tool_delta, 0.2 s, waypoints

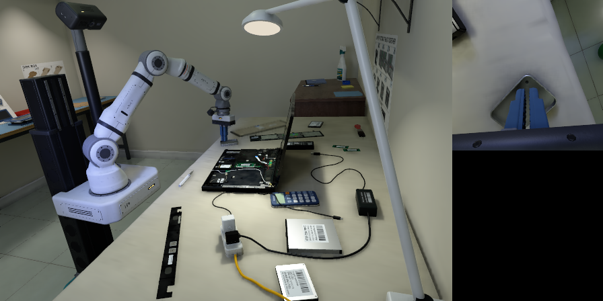R -52 469 1430, -6 100 -7, -79 0 61, 5. Base. Camera 505, -3 35 94, 100 9 0

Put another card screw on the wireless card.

R500500511500500500503 B500500500
